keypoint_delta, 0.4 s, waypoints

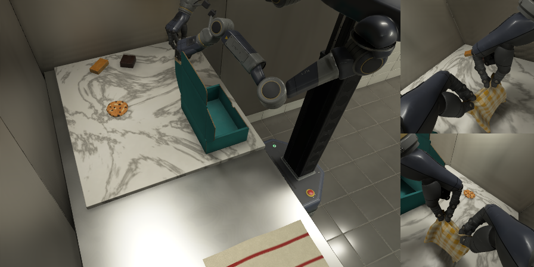R -68 861 1168, 9 96 -27, -76 -11 -64, 0, tips 14 38 125, 25 50 126, 7 52 126, -10 43 56, -22 42 51. L -43 862 1103, -10 96 25, 99 10 3, 0, tips 14 -39 125, 26 -50 126, 6 -53 126, -10 -43 56, -22 -42 51. Base. Camera 986, 2 77 63, 100 -2 0

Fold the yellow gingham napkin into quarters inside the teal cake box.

R560424478477501494479497493t502518494i496491497m499492496r500500500l501499500 L563425480475501486476497486t502482494i496510496m499509495r500500500l500500500 B500500500
